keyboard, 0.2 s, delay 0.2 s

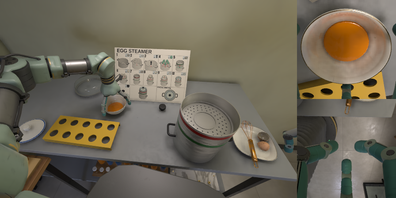R 412 352 149, 0 100 0, 82 0 -57, 30, tips 0 -23 146, 20 12 146, -20 12 146. L -187 512 492, 0 100 0, 100 0 5, 142, tips 0 82 146, 71 -41 146, -71 -41 146. Base. Head 14 44. Camera 569, 0 70 72, 100 0 0

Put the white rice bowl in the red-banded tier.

L> x11 thumb 0 -2 0 index -4 2 0 middle 4 2 0
